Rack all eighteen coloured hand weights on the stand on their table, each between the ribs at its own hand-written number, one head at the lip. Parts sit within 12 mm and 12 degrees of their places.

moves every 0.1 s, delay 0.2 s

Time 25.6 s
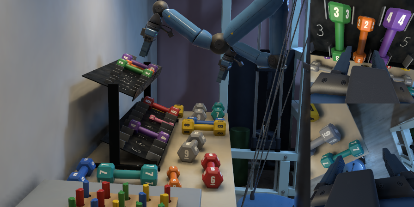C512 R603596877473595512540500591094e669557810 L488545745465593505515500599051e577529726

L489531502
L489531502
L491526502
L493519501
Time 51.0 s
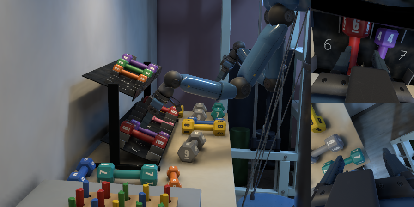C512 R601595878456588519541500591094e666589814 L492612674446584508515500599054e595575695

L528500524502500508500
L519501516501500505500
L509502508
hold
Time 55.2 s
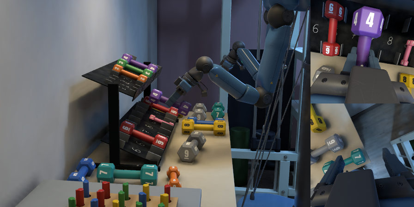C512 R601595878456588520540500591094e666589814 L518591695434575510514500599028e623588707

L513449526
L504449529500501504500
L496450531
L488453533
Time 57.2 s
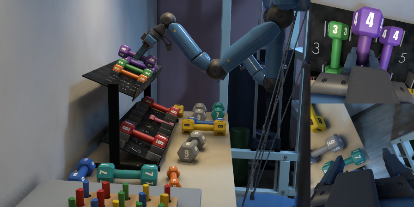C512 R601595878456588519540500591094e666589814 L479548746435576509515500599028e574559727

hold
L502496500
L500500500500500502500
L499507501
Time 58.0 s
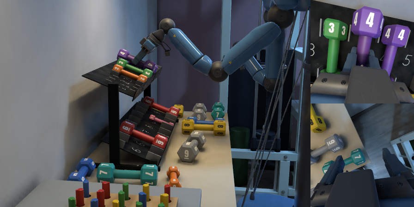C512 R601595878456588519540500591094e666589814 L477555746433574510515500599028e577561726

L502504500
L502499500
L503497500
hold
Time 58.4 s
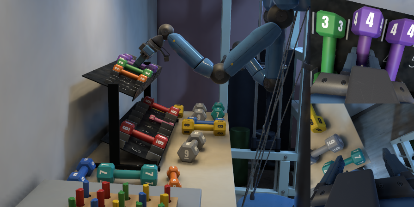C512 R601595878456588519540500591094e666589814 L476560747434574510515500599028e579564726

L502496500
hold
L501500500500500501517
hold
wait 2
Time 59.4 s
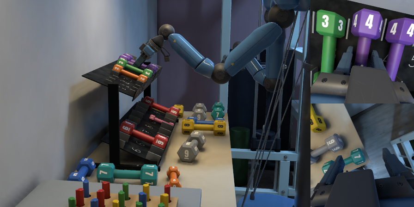C512 R601595878456588519540500591094e666589813 L477560747433573510515500599045e579564726

L500500500
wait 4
L500501499
L499502498
L499502499
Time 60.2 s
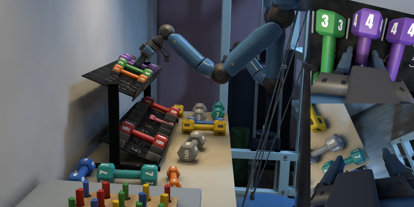C512 R601595878456588519540500591094e666589814 L476560747433573510515500599045e579564726

hold
hold
hold
L505495499
L510489498
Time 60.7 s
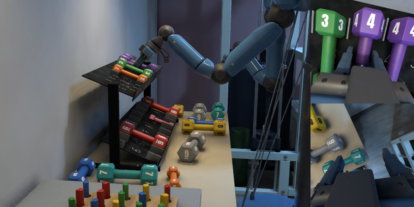C512 R601595878456588519540500591094e666589814 L476561746433573510515500599045e579564726

L515482497
L521478498500500500512
L529477502500500499500
L536479508
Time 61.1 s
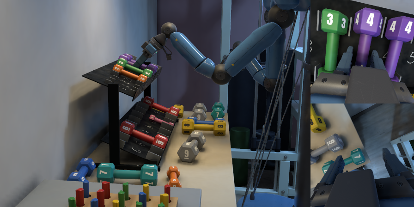C512 R601595878456588519540500591094e666589814 L480557746433573510515500599045e580564726

L540487516500500498500
L542497523499499497500
L540508529499499497500
L536516531500499496500
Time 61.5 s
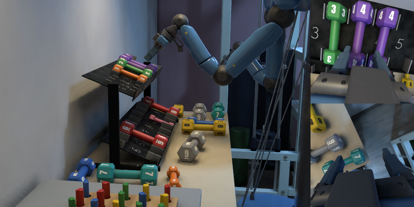C512 R601595878456588519540500591094e666589814 L495548749434574510515500599057e583566728

L531524532500499495500
L525529533499500496500
L518534533499500496500
L512536533500500496500
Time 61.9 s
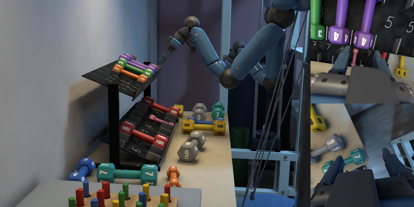C512 R601595878456588519540500591094e666589814 L511555762438578509513499599057e592572735

L507538533500500496500
L502539532499500496500
L498539532500501496500
L496538532500501496500
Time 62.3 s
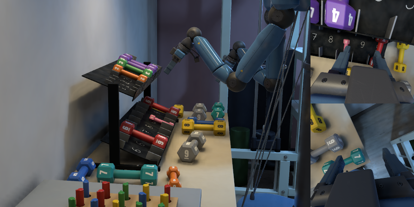C512 R601595878456588519540500591094e666589814 L517571777442581507513500599057e601575739

L494538532500501496500
L493537532500501496500
L493536531500501497500
L493532528500501497500
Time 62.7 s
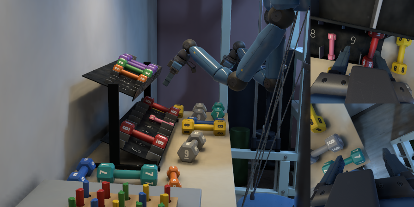C512 R601595878456588519540500591094e666589814 L515588791448585507514500599057e602574743

L495525522
L496516515501500499500
L498507507
hold
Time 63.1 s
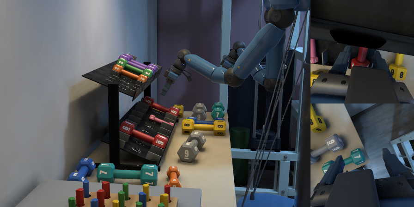C512 R601595878456588519540500591094e666589814 L513603804452587507514500599057e599571748

hold
L496506500500501500500
L491514500
L486523501
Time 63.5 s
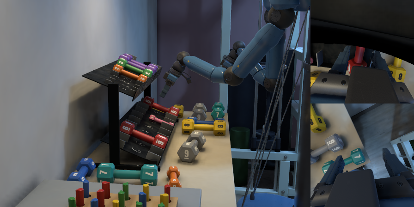C512 R601595878456588519540500591094e666589814 L512605805452587507514500599057e599570749

L482529502
L482527502
L485523502
L488517502
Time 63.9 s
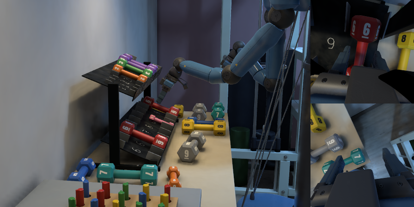C512 R601595878456588519540500591094e666589814 L506615806452588507515500599057e595567750

L491511501
L495505500
hold
hold
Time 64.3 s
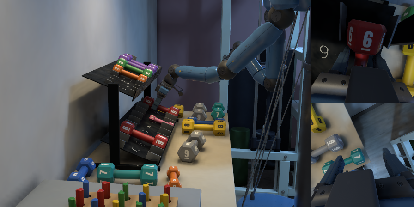C512 R601595878456588519540500591094e666589814 L501623807452588507515500599057e590562752

L501500500500500500460
L500500500500500500460
L500500500500500500460
L500499500500500500460
L499498500500500500462
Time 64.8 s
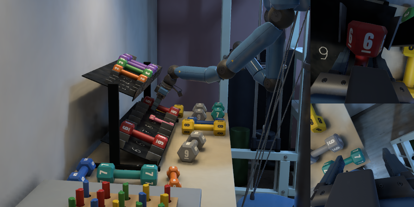C512 R601595878456588519540500591094e666589814 L500623807452588507515500599051e590562752

hold
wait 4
L499494500
L500489500500500502500
L501483500501500505500
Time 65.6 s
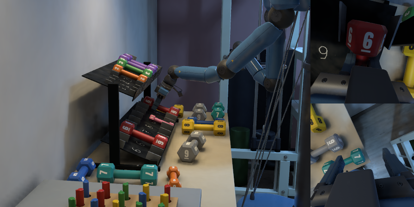C512 R601595878456588519540500591094e666589814 L501623807452588507515500599030e590562752

L504478500501501510500
L508471500502501515500
L511468499503500517500
L513469499503500517500
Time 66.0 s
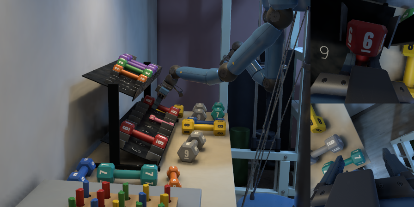C512 R600595878457588519540500591094e665589814 L501622807448585508515500599031e594566750

L516467499502501516500
L519466499502501514500
L520466498502500512500
L527465497502500508500
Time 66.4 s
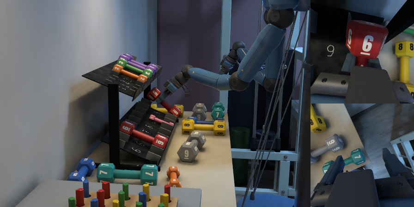C512 R601595878456588519540500591094e666589814 L507612806429569510515501599031e607576744

L534462496502500504500
L535465496501500502500
L530469496
L523476490
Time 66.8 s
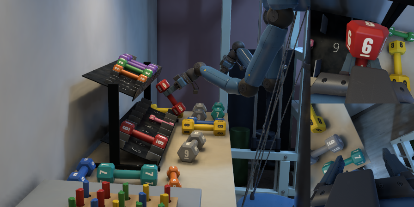C512 R601595878457588519540500591094e665589814 L518601804421560512515500599031e617582738

L517480482
L517482470501499501500
L519480461501498501500
L522479455
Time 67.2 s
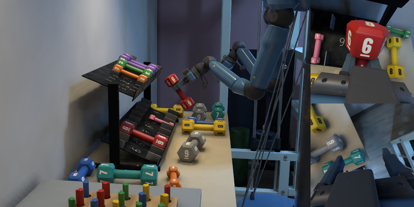C512 R601595878456588519540500591094e666589814 L528594799421560512515501599030e623585733

L523478454500499501500
L521479458500498501500
L517482465
L512485475
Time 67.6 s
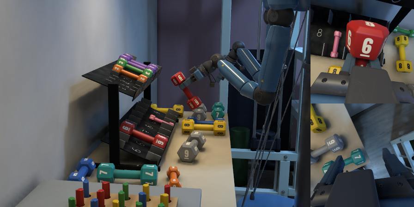C512 R601595878456588519540500591094e665589814 L537589780420560510513501599030e632588721

L509488483
L506489492
hold
hold
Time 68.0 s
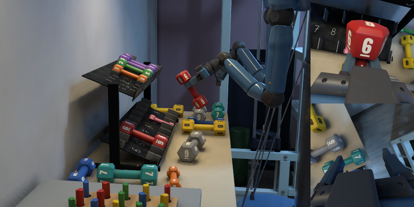C512 R601595878456588519540500591094e666589814 L542585768420559509512501599030e638589713

hold
hold
hold
L504491499
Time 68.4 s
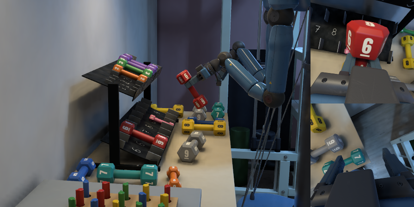C512 R601595878456588519540500591094e666589814 L542585768420559509512500599030e639589713

L505491499
L505491500
L505492500500500499500
hold
hold
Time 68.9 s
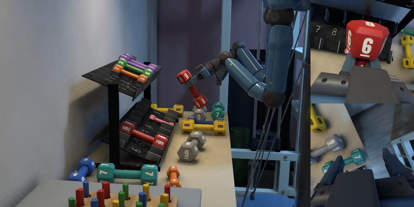C512 R601595878456588519540500591094e666589814 L542585768420559509512500599030e639589713

B500501500
B500507499
B501516497
B501526495
B501535494
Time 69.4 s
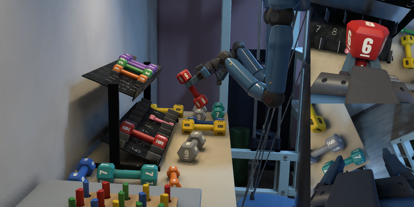C512 R601595877456588519541500591094e665589813 L542585767420559509512501599030e638589712

B502542493
B502548492
B502553491
B502557490
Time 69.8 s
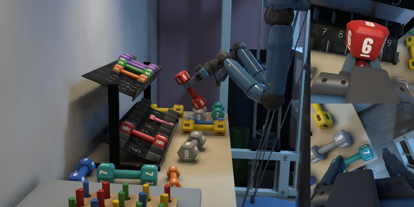C512 R599595864457588520542500591094e663589799 L538585756420559511514501599030e634589699

B503559490
B503560490
B503560490
B503558490
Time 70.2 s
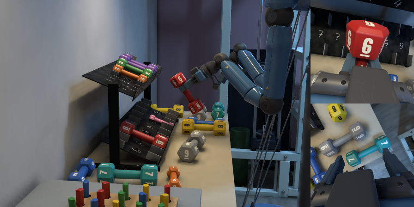C512 R596595842457588521545500589094e657589775 L532585735421559513517500599030e625589676

B502555490
B502550491
B502544492
B502536494
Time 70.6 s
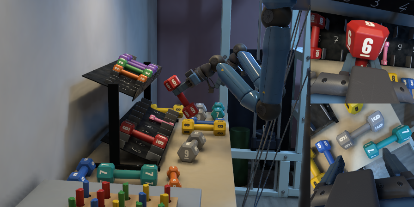C512 R591595819458588523548500588094e651589750 L524585714421560516520500598030e616589652

B501528495
B501520497
B500511498
hold
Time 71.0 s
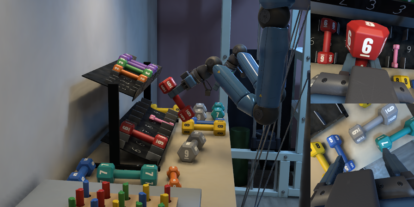C512 R588595804459588524549499587094e646589734 L519585700422560517522500598030e609589637

hold
hold
hold
hold
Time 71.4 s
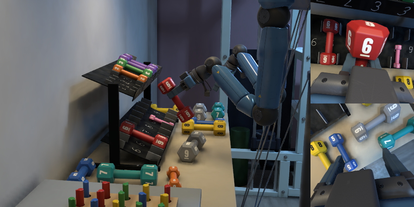C512 R588595802459588524550500587094e646589731 L518585699422560518522500597030e608589634

hold
hold
hold
hold
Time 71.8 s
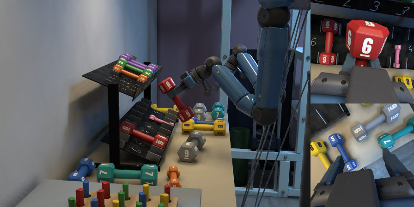C512 R588595802459588524550500587094e646589731 L518585699422560518522500598030e608589634

L502494493
L500495483
L498496472500499500500
L496496464500498499500
